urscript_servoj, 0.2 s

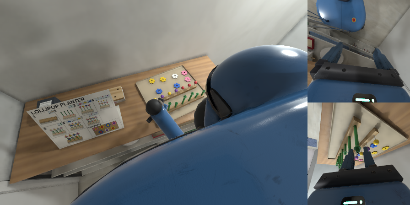R joints -8 -19 136 -30 -101 57, 354 -290 147, 27 -46 -84, 86 50 0, 30. L joints 0 -52 143 0 -92 0, 137 215 74, 0 0 -100, 0 100 0, 94. Torso joints 715. Base. Camera 84 -38 824, 41 -29 -87, -58 -82 0
servoj([-0.1349, -0.3355, 2.3765, -0.5309, -1.7707, 0.9991]) # right
rq_move(174) # right
servoj([-0.0056, -0.8996, 2.5007, 0.0011, -1.6024, 0.0044]) # left
rq_move(0) # left
set_torso([0.715])
set_base([0.000, 0.000, 0.0000])

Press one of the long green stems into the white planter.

rq_move(255) # right
set_base([0.000, 0.000, 0.0001])
